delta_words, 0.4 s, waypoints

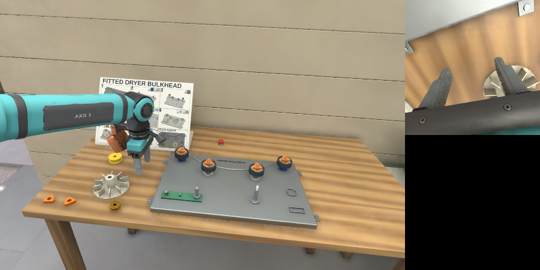R -192 528 683, 1 100 0, -18 0 -98, 66. Camera 595, 2 50 86, 100 -4 0

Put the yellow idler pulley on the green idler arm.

R left 141 down 13 away 110 cw 4
